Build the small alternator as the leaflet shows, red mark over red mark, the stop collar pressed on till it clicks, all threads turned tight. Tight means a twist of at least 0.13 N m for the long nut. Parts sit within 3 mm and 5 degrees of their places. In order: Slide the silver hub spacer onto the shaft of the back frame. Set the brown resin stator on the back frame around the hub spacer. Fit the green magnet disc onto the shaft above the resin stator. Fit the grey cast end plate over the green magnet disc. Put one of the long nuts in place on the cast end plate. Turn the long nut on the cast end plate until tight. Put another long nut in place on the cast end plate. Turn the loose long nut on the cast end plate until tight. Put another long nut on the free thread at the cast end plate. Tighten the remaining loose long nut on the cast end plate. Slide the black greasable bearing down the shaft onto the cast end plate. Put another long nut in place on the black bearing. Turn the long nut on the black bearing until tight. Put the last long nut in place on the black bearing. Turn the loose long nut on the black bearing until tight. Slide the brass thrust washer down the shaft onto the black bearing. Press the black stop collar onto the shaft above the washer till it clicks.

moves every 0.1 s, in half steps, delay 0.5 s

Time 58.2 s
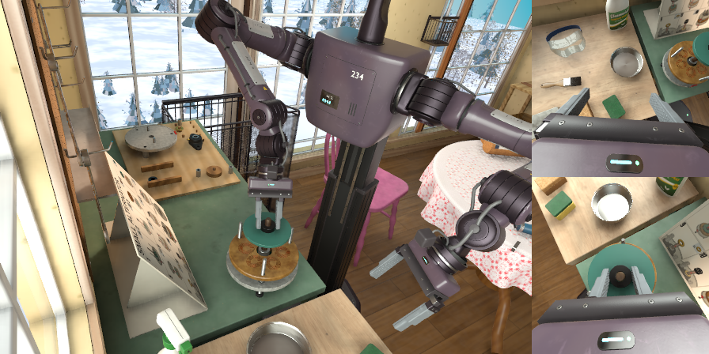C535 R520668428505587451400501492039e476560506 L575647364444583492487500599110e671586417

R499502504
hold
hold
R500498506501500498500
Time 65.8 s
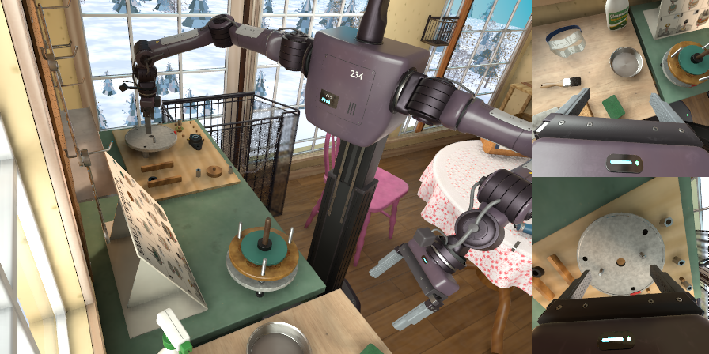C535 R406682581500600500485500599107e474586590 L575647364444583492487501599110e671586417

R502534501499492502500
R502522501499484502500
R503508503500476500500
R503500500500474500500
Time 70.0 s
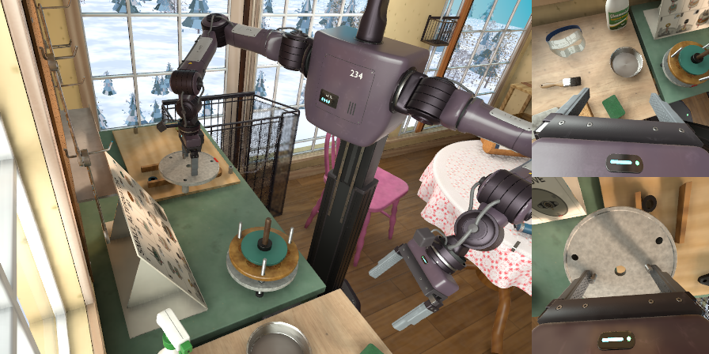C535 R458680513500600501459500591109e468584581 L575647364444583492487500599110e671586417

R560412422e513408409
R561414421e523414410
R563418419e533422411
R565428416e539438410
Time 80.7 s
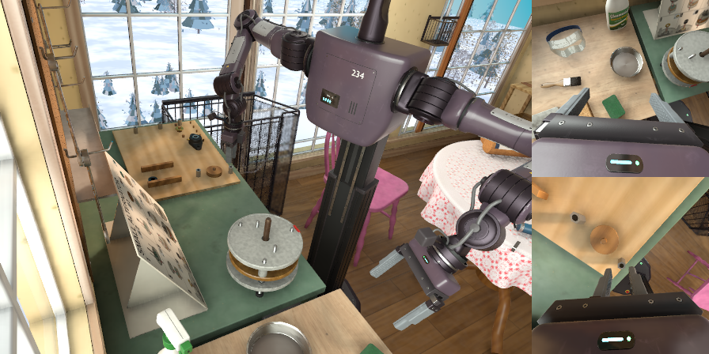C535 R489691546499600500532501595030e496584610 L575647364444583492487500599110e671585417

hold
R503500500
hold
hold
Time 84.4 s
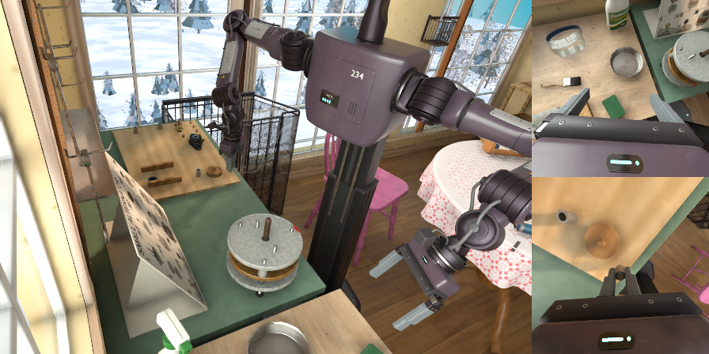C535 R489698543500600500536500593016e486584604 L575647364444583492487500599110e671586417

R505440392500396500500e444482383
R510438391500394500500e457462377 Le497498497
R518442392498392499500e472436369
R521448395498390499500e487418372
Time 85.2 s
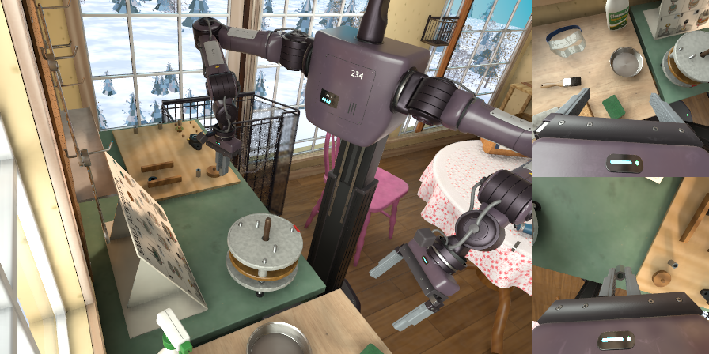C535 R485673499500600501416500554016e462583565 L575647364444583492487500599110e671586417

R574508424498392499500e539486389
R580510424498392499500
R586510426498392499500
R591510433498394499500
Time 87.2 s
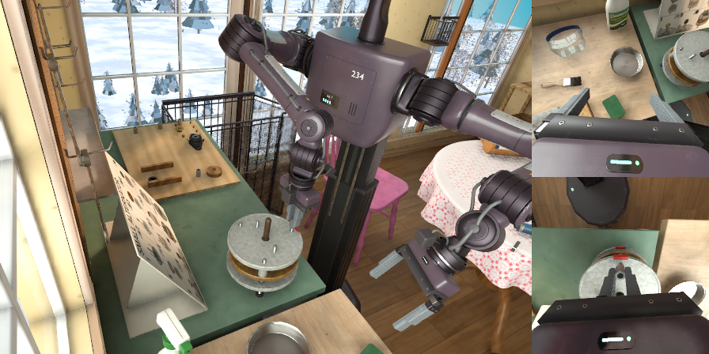C535 R538669440500600500556500417016e493563487 L575647364444583492487500599110e671586417

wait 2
R502500504
R502502504
R500506503
R500510503
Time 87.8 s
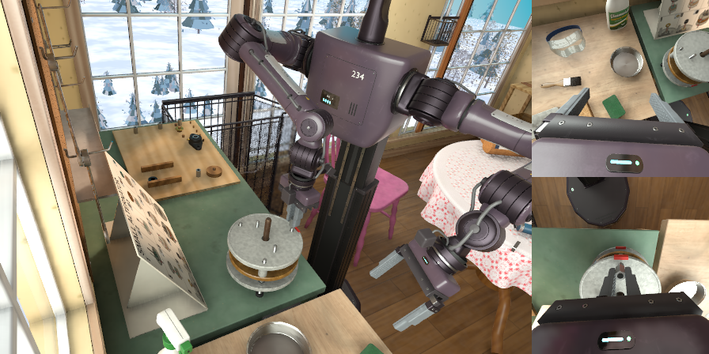C535 R538669440500600500556500417016e493563488 L575647364444583492487500599110e671586417

R500510503
R499508504
R499504504
hold
hold
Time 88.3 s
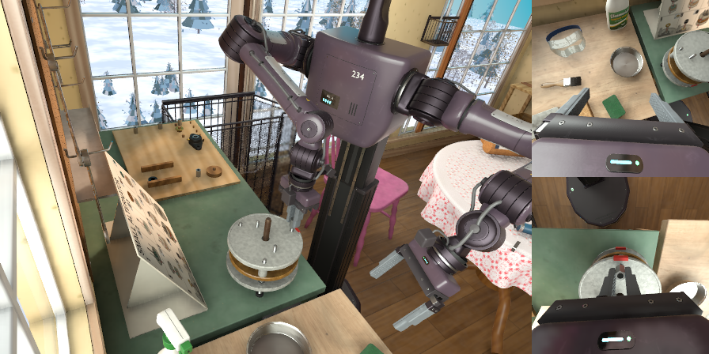C535 R538670440500600500556500417016e494563487 L575647364444583492487500599110e671586417

R499500504502548501500
R499500504502596501500
R500500503500614500500
R500500503500616500500
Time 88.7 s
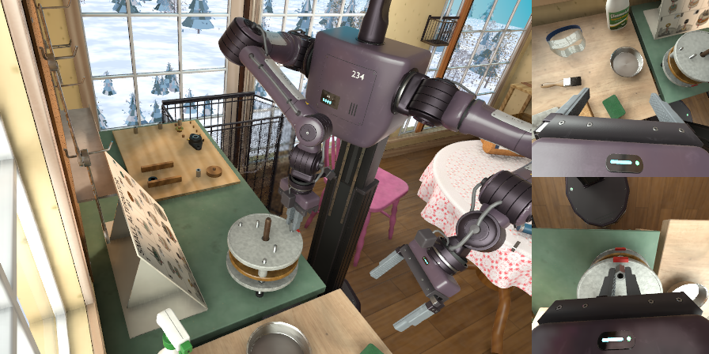C535 R538672440500600500556500417016e494565487 L575647364444583492487500599110e671586417

R500500503500614500500
R500500503500614500500e498512499
R500500503500616500500
R500500500500614500500e501500498
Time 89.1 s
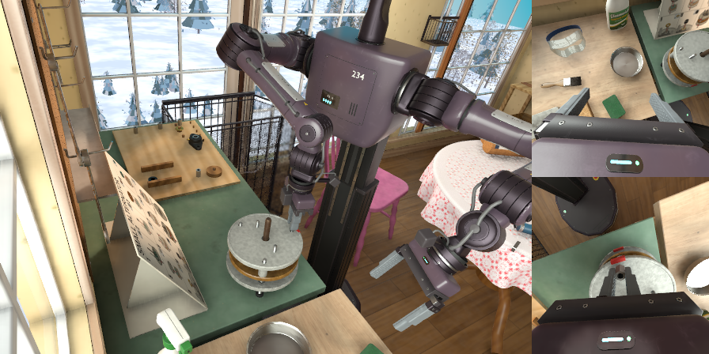C535 R538672440500600500513500401016e492568487 L575647364444583492487500599110e671586417

R500500500500614500500e501500498
R500500500500616500500e505496497
R500500500500616500500
R498500499500614500500e501502498
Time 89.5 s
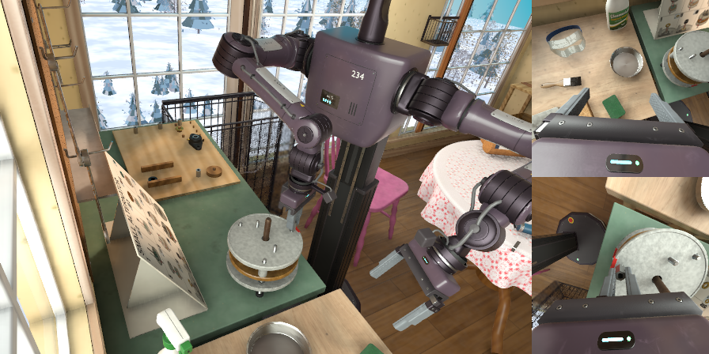C535 R538672440500600500432500426016e489574488 L575647364444583492487500599110e671586417

R497500500500614500500e505496497
R497500500500616500500e505498497
R497500500500616500500e505496497
R497500500500614500500e501502498
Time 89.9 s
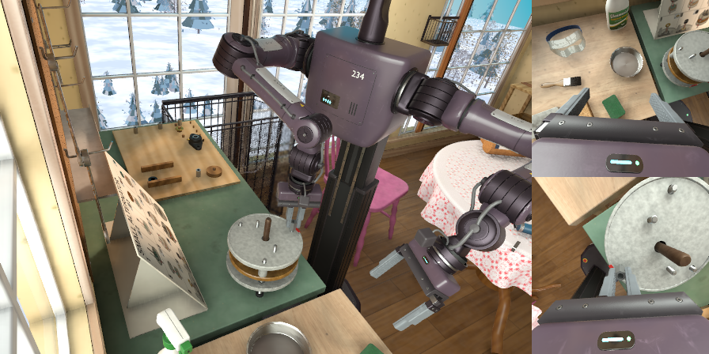C535 R539672440500600500400500505016e489574488 L575647364444583492487500599110e671586417

R497500500500614500500e501502498
R496500502499616502500e503508497
R496500502499616502500e501498498
R496500502500614500500e507500495
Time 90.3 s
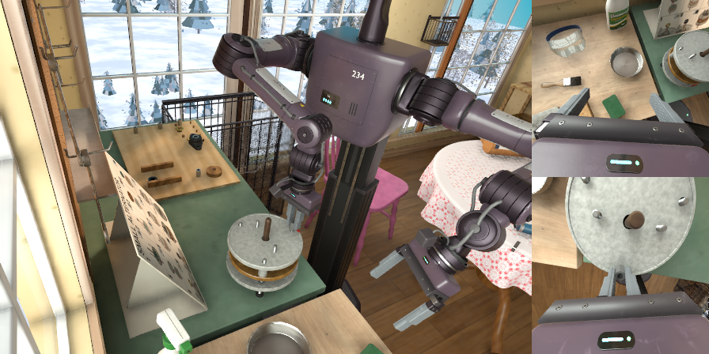C535 R539672440501600500439500580016e489574488 L575647364444583492487500599110e671586417

R496500502500614500500e505496497
R495500503500616500500e505496497
R495500503500614500500e507502495
R496500505500606500510
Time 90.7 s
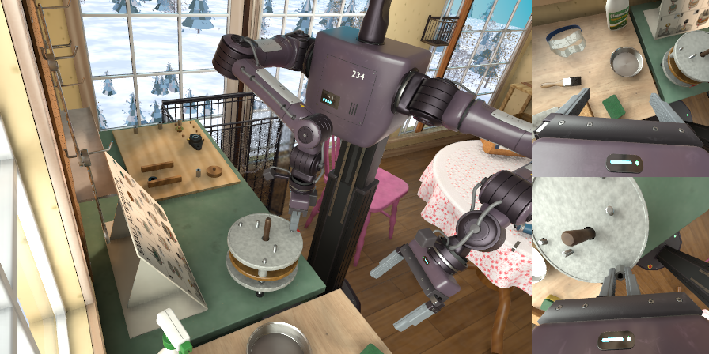C535 R539672440500600500522500598016e489575488 L575647364444583492487500599110e671586417

R496500505500566500500
R496500505500524500500
hold
hold
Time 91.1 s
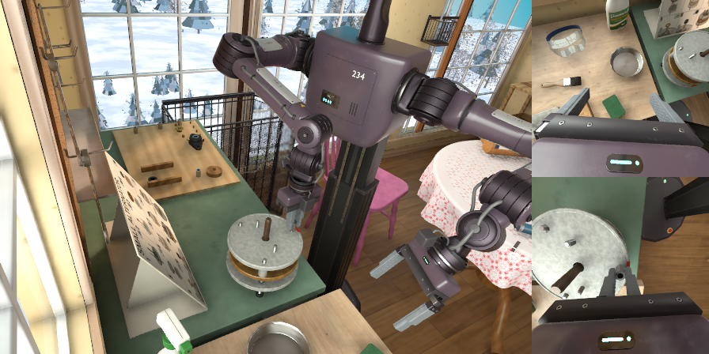C535 R539672440500600500589500546016e489574488 L575647364444583492487500599110e671586417

hold
hold
hold
hold
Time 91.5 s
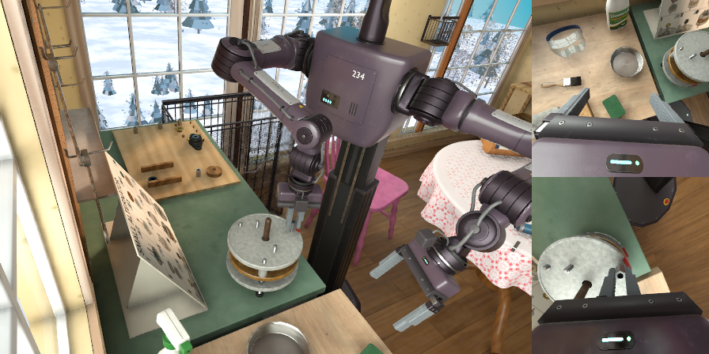C535 R538672440500600500600500506020e488577488 L575647364444583492487500599110e671586417

R502498501500452500500
R502498501500402500500e516466493
R500498503500386500500
R502496504499386502500
R502498504500386500500
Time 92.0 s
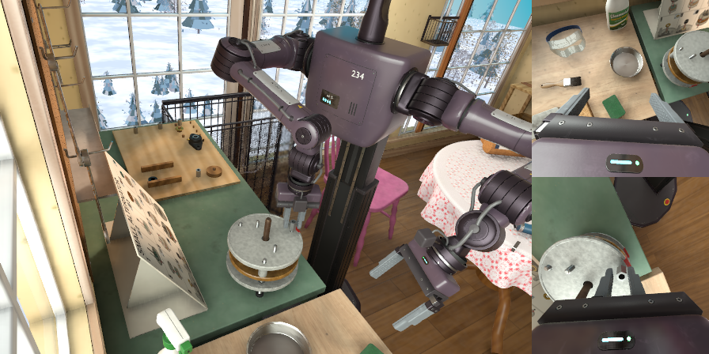C535 R538673440500600500600500507026e488577488 L575647364444583492487500599110e671586417

R500498503500386500500e524462494
R499498502500386500500
R500498503500386500500
R502498504500384500500
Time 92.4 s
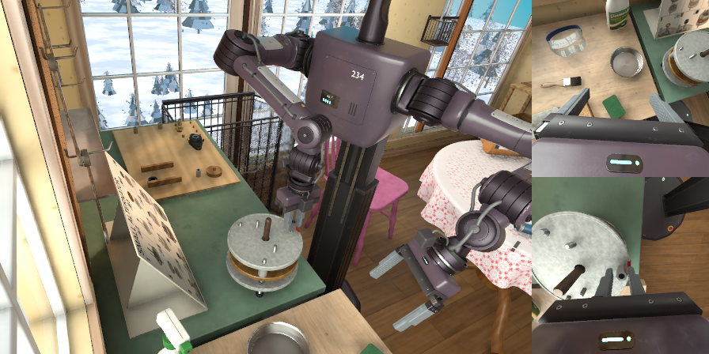C535 R538672440500600500580500560026e491571487 L575647364444583492487500599110e671586417

R500498503500386500500e529464496
R499498504498386499500
R499498504498386499500e517484499
R500498503500386500500e504500498
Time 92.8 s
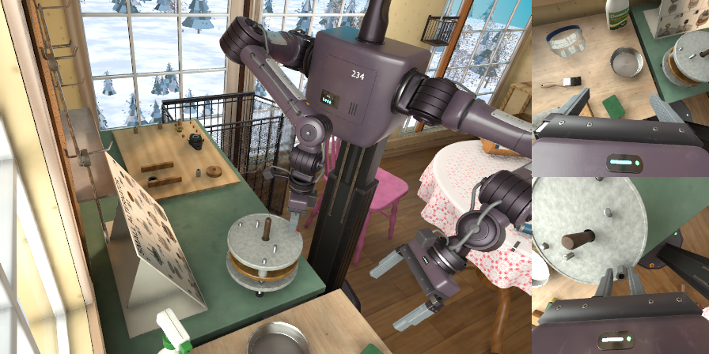C535 R539672440500600500505500600026e495563486 L575647364444583492487500599110e671586417

R500500503500386500500e503502497
R500500503500386500500e505500497
R499498504500384500500e503502497
R500498503500384500500e496506499
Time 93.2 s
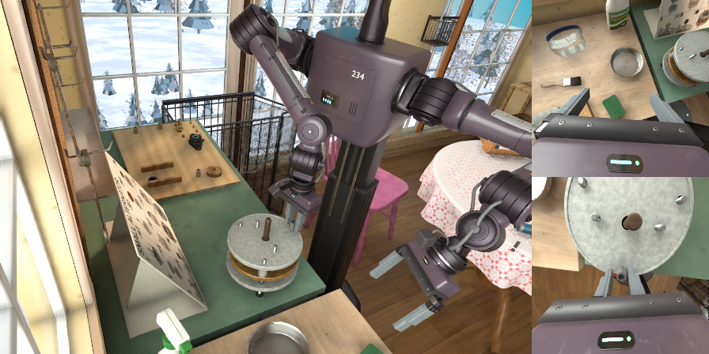C535 R539672440500600500427500568026e500556486 L575647364444583492487500599110e671586417

R500498503498386499500e503504497
R500500503498386499500e505500497
R499498504500386500500e503504497
R499498504500386500500e500508497
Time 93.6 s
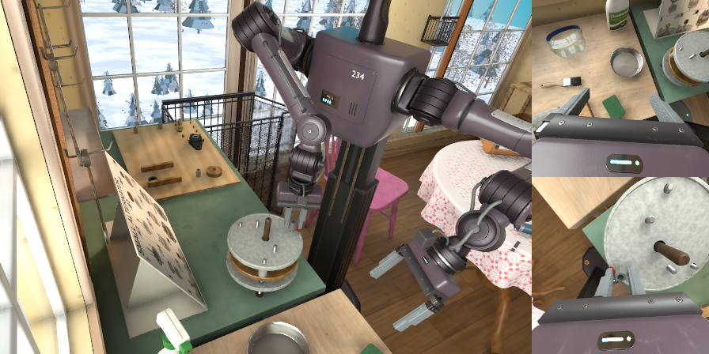C535 R539672440500600500401500488026e501555486 L575647364444583492487500599110e671586417

R500498503500386500500e503504497
R500500503500384500500e507502495
R500500503500392500474
R500498503500434500500
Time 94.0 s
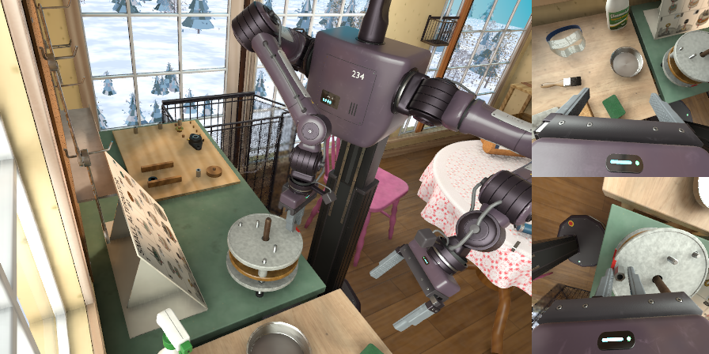C535 R539672440500600500446500416026e501555486 L575647364444583492487500599110e671586417

R500498503500478500500
hold
hold
hold
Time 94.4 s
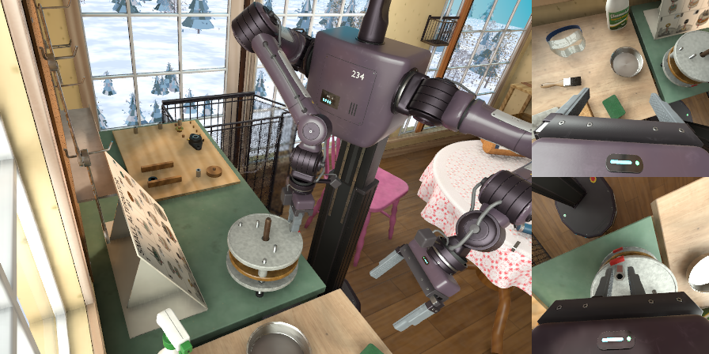C535 R539672440500600501530501404026e501555486 L575647364444583492487500599110e671586417

hold
hold
R502498501498548499500
R502498501498596499500
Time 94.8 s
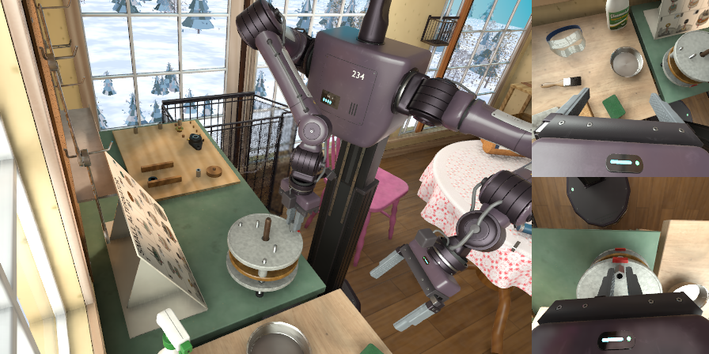C535 R538672440499600501556501417017e503553486 L575647364444583492487500599110e671586417

R500498500498614499500
R501498498500616500500
R501498498499618502500
R501498498499618502500
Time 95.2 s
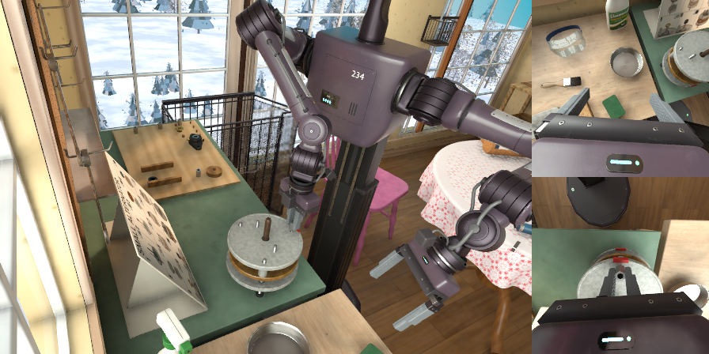C535 R539672440500600501552501415016e503553486 L575647364444583492487500599110e671586417

R501498498500616500500
R501498498498616499500
R500498497499616502500
R500498497499616502500e489532501
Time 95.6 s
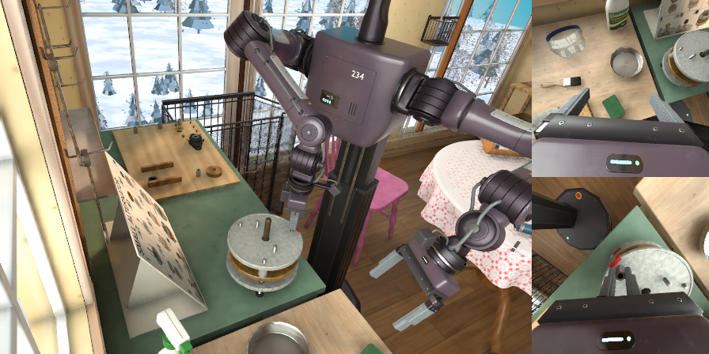C535 R539672440500600501471501404016e497561486 L575647364444583492487500599110e671586417

R500498497497616500500
R500498497497618500500e497512500
R498498499497618500500e500502500
R498498499499616502500e505498497
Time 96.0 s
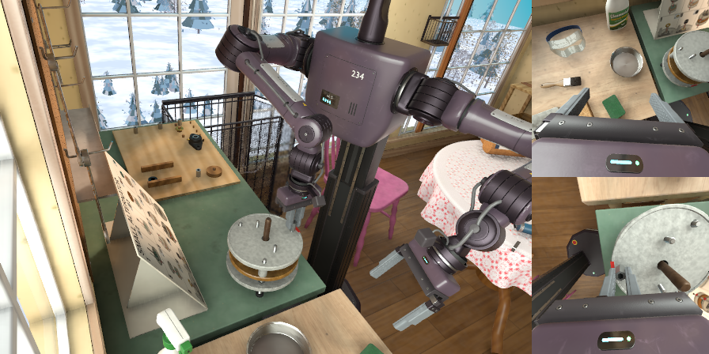C535 R539672440500600501408501461016e492569487 L575647364444583492487500599110e671586417

R498498499499616502500e505496497
R498498499499618502500e501500498
R498498499499616502500e501498498
R497498500499616502500e501500498
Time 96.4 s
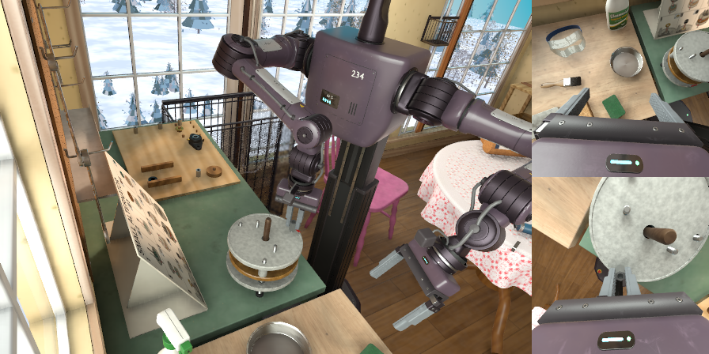C535 R539672440501600500411500546016e489575487 L575647364444583492487500599110e671586417

R497498500499616502500e507502495
R497498500499618502500e507504495
R497498500499618502500e505494497
R497498500500616500500e507498495
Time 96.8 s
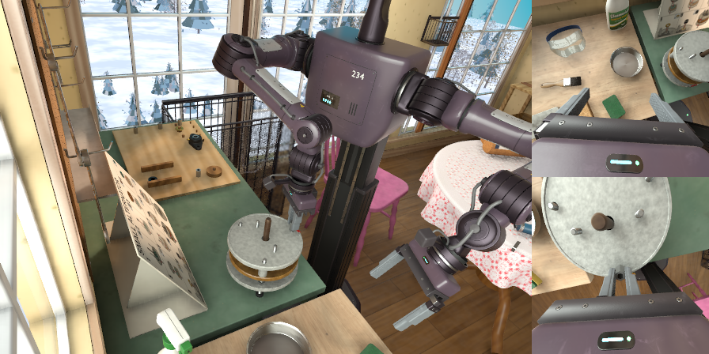C535 R539672440501600500478500598016e489574488 L575647364444583492487500599110e671586417

R499498502502616501500e508502494
R499498502502608501510
R499498502500568500500e503512497
R499498502500524500500
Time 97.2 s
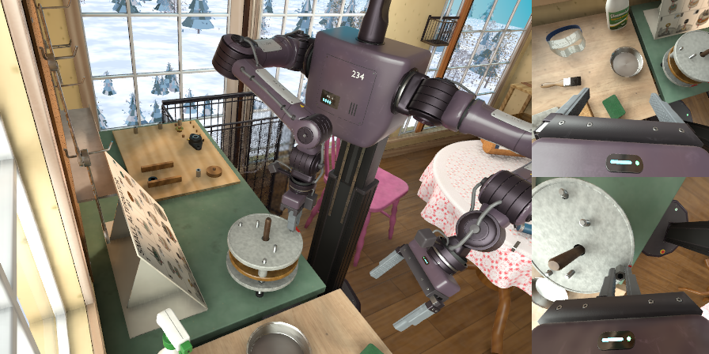C535 R539672440500600500561500579016e489575488 L575647364444583492487500599110e671586417

hold
hold
hold
hold
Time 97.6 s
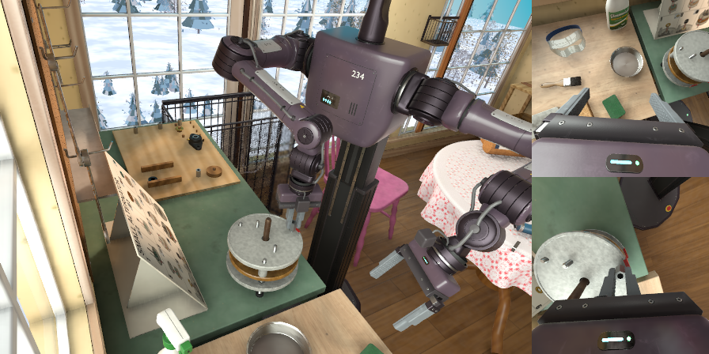C535 R539672440500600500599500512016e489576487 L575647364444583492487500599110e671586417

R499498504500452500500
R499500504500404500500
R500500503500386500500e515466494
R502498504500386500500
R500496503498386499500e518462497
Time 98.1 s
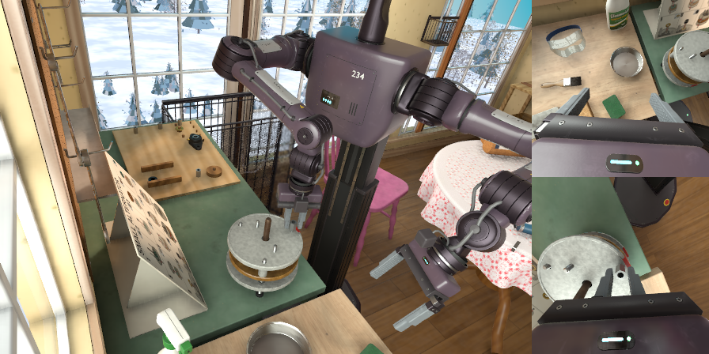C535 R539672440500600500600500507026e489576487 L575647364444583492487500599110e671586417

R499498504498386499500
R499498504500384500500
R499498504500386500500e525466495
R499500504500386500500
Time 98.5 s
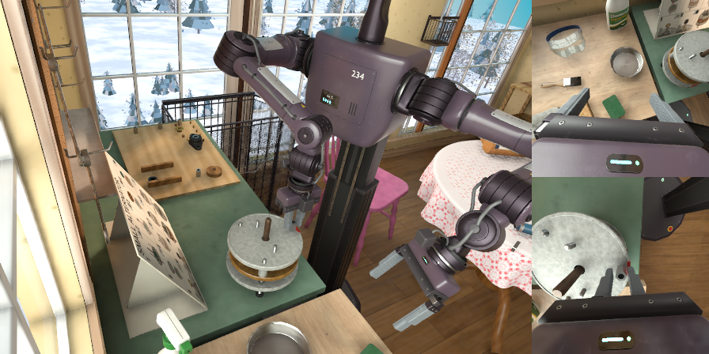C535 R538673440500600500580500560026e491571487 L575647364444583492487500599110e671586417

R500500503500386500500
R500498503498386499500
R500498503498386499500e517482499
R499498504500386500500e505498497
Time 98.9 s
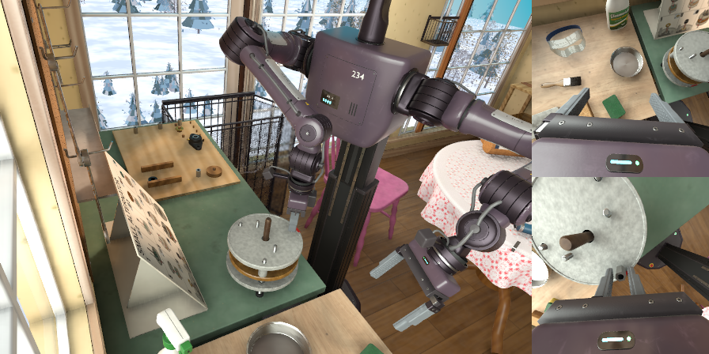C535 R538672440500600500505500600026e495563487 L575647364444583492487500599110e671586417

R499498504500386500500e503502497
R500498503500384500500e505500497
R500500503500384500500e503502497
R500498503500386500500e498506499
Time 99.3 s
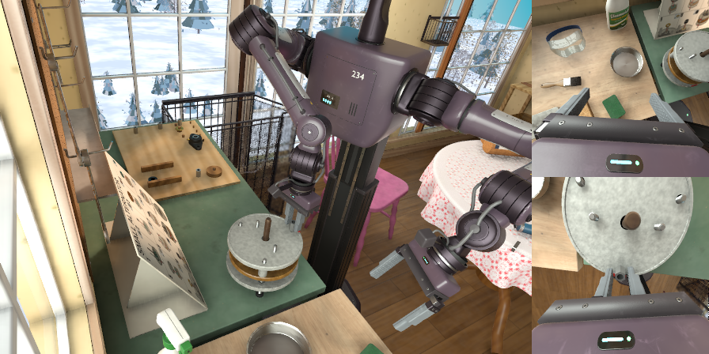C535 R538673440500600500427500568026e500556486 L575647364444583492487500599110e671586417

R500498503500386500500e498506499
R500498503500386500500e504500498
R500500503500386500500e504498498
R499500504500386500500e501502498
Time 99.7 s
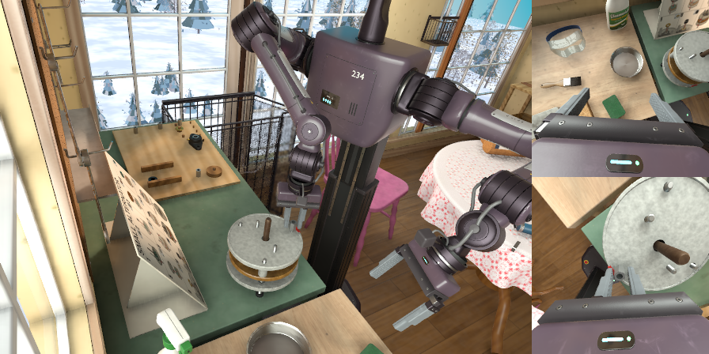C535 R538672440500600501401500487026e501555486 L575647364444583492487500599110e671586417

R499498504500384500500e503500497
R500498503500384500500e505498497
R500500503500394500474
R500500503500434500500
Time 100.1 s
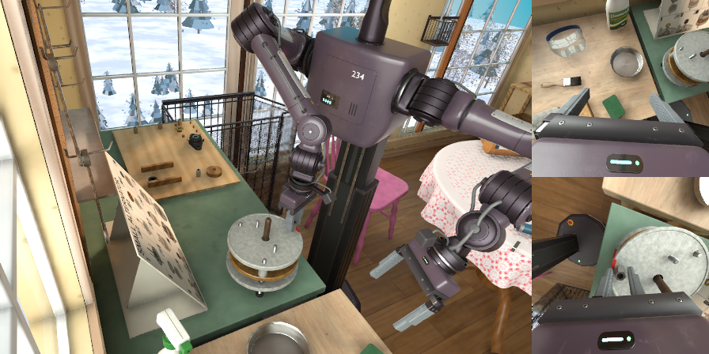C535 R538672440500600500446500416026e501555486 L575647364444583492487500599110e671586417

hold
hold
hold
hold
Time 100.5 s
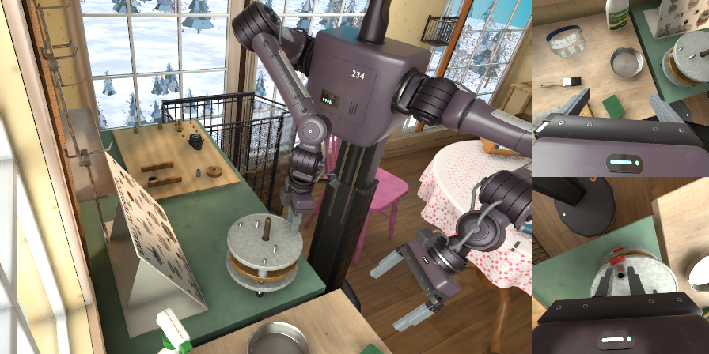C535 R538672440499600500530500405026e501555486 L575647364444583492487500599110e671586417

hold
hold
R499498504500548500500
R499498504500596500500
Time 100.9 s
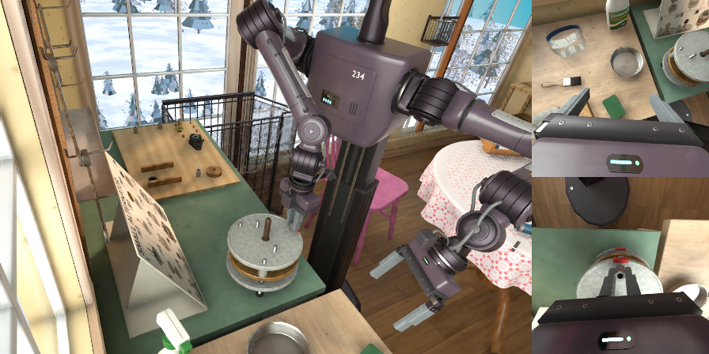C535 R538673440499600500556500417016e503553486 L575647364444583492487500599110e671586417

R500498503500612500500
R500498503500614500500
R500498503498616499500
R500498503498616499500
R500498503500614500500
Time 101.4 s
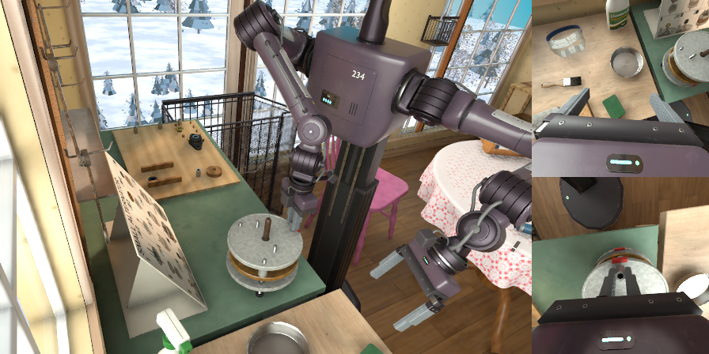C535 R538673440499600500534500406016e502554486 L575647364444583492487500599110e671586417

R499498502500614500500
R499498502498614499500
R499498502499614502500
R497498500500614500500e492532501
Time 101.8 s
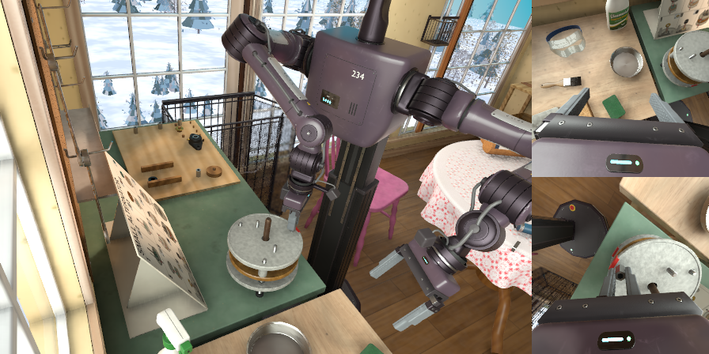C535 R538673440500600500449500414016e495562486 L575647364444583492487500599110e671586417

R497498500498616499500e501508498
R497498500499616502500
R497498500499614502500e501504498
R496498502499614502500e505498497
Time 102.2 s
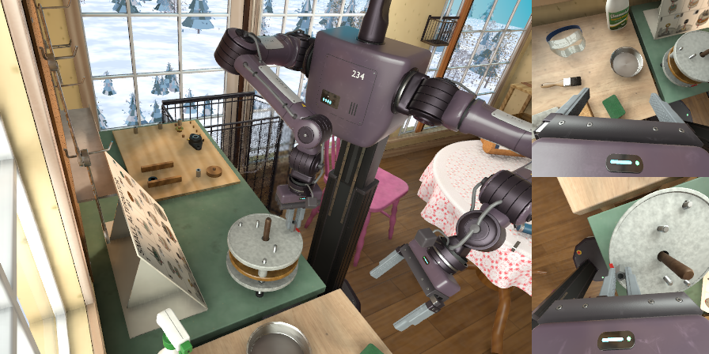C535 R539673440500600501402500483016e491571487 L575647364444583492487500599110e671586417

R496498502499614502500e505494497
R496498502499614502500e505494497
R496498502499614502500e505496497
R495498503500616500500e505500497
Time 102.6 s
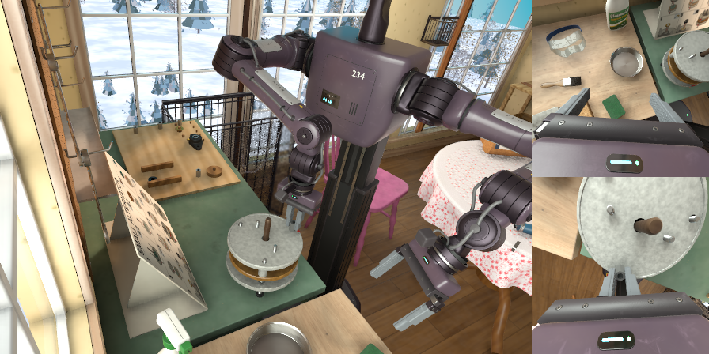C535 R539673440501600500424500565016e489575488 L575647364444583492487500599110e671586417

R495498503502616501500e503504497
R495498503502614501500e507498495
R496498505500614500500e505498497
R496498505502614501500e507496495
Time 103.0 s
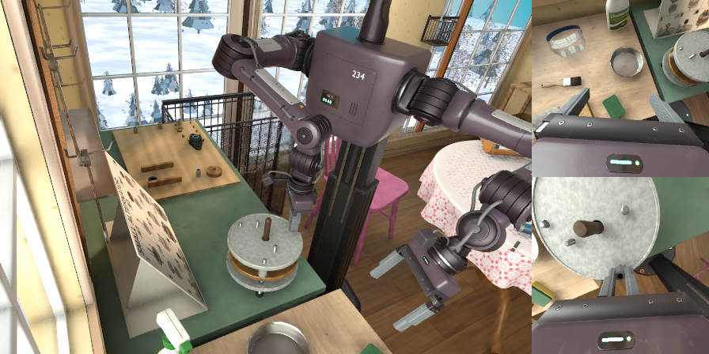C535 R539673440501600500500500600016e489575488 L575647364444583492487500599110e671586417

R496498505502608501510e503502497
R496498505500568500500
hold
hold
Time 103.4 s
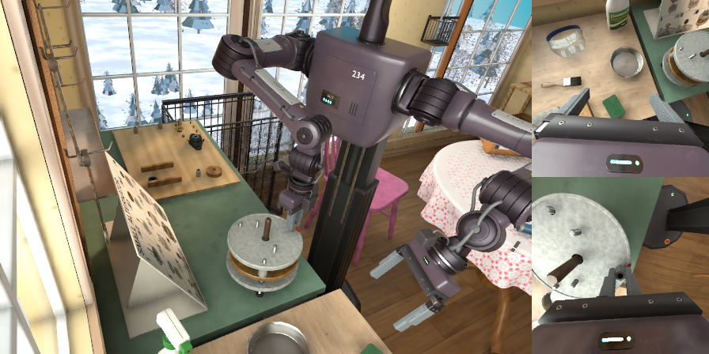C535 R539673440500600499577500564016e489575488 L575647364444583492487500599110e671586417

hold
hold
hold
hold
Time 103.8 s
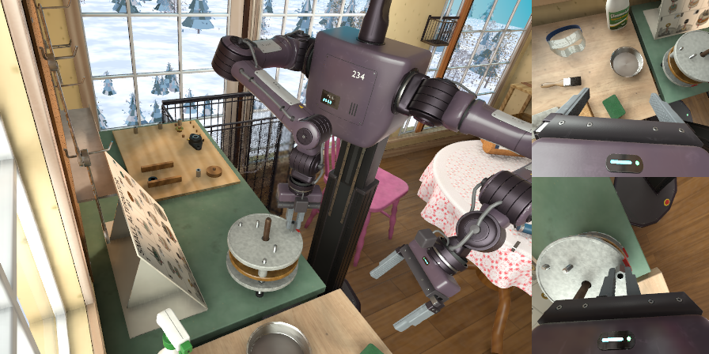C535 R539673440500600499600500507016e489576488 L575647364444583492487500599110e671586417

hold
R502500504500452500500
R502500504500404500500e518472491
R500498503500388500500
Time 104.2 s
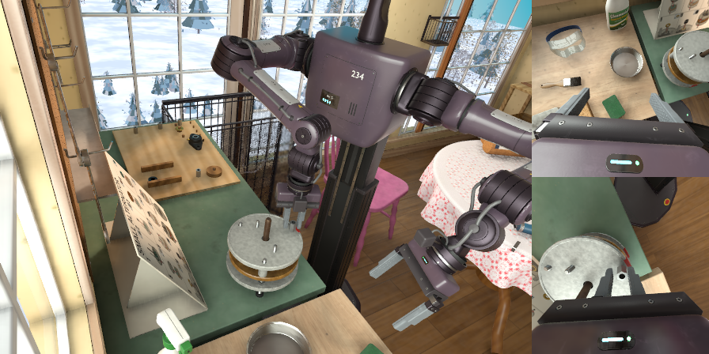C535 R538673440500600500600500507026e489576488 L575647364444583492487500599110e671586417

R500498503500386500500
R500498503500384500500e521466494
R500498503500384500500
R500498503499386502500e525464495
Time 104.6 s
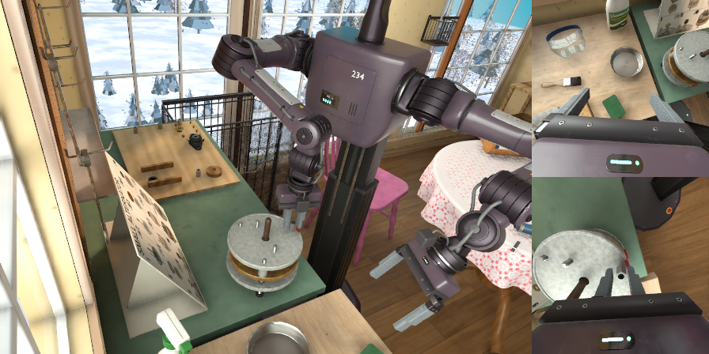C535 R538673440500600500595500532026e489575488 L575647364444583492487500599110e671586417

R500498503500386500500
R500498503500386500500e528464495
R500498503498386499500
R500500503498386499500e517480499
